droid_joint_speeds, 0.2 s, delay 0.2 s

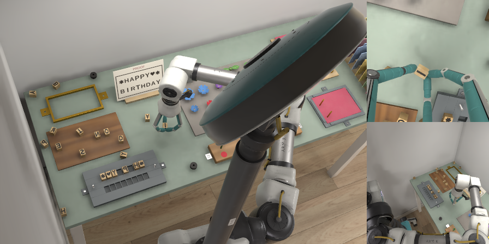R joints 105 33 -104 91 -82 81 67, 555 -77 64, 0 0 -100, -98 18 0, 17, tips 0 -31 201, 6 3 199, -7 3 199. Torso joints 289. Base. Camera -229 280 1572, 45 -24 -86, -29 -95 11

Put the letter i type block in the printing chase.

[0.07, -0.24, 0.00, 0.36, 0.03, -0.07, 0.23, 0.99, 0.000, 0.000, 0.000, 0.000, 0.000, 0.000, 0.000, 0.000, 0.000, -0.006, 0.000, 0.000, 0.00]
